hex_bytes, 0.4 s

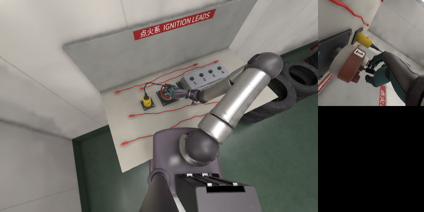R 72 703 478, -56 14 81, -82 0 -57, 25, tips 15 27 124, 23 66 125, 6 67 125, -10 40 66, -21 39 59. Base. Camera 837, 0 90 43, 100 0 0

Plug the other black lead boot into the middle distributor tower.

800800800800800800CFA80183F8008007CE8008037D4800800800800800800800800800800
